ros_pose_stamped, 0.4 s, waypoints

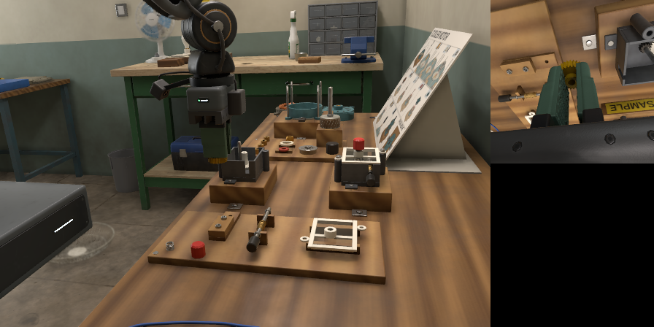R 397 248 114, 0 0 -100, -1 100 0, 12. Base. Camera 621 -396 308, -25 92 -31, 97 25 -5
pose: {position: {x: 0.3974, y: 0.2484, z: 0.1145}, orientation: {x: -0.005, y: 1.000, z: -0.002, w: 0.000}}
gripper: {position: 0.0121}
base: {forward: 0.0000, left: 0.0000, turn_left: 0.000}

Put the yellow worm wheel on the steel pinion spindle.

pose: {position: {x: 0.4075, y: 0.3295, z: 0.1385}, orientation: {x: 0.000, y: 1.000, z: 0.000, w: 0.000}}
gripper: {position: 0.0000}
base: {forward: -0.0001, left: 0.0000, turn_left: -0.001}
